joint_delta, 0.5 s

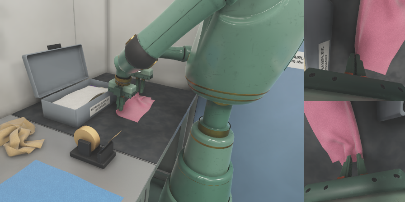R joints 14 12 -29 88 52 -112 -22, 386 -165 47, 3 0 -100, 100 -7 3, 14. L joints 44 6 -82 64 65 -82 -8, 410 16 22, 9 -1 -100, -99 8 -9, 3. Torso joints 531. Base. Camera 57 779 455, 24 -88 -42, -95 -30 9

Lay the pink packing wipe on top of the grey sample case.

R502499508498521477502500 L498499500497501502498503 B500500500
